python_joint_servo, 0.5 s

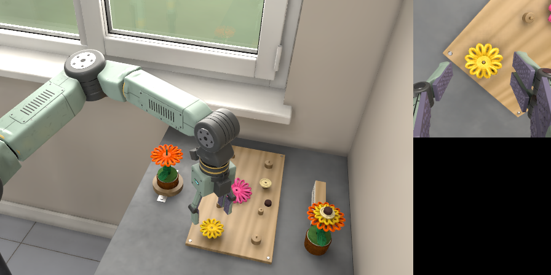R joints -62 103 87 103 77 91 -162, 712 83 89, -1 1 -100, 86 51 0, 71. Torso joints 565. Base. Camera 664 -531 822, 4 77 -64, 100 -2 4
arm.servo_j([-1.083, 1.790, 1.511, 1.797, 1.344, 1.591, -2.830])
arm.gripper.move(0.071)
torso.move(0.565)
base.move(0.000, 0.000, 0.000)

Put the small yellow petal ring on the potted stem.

arm.servo_j([-1.068, 1.775, 1.528, 1.795, 1.362, 1.568, -2.839])
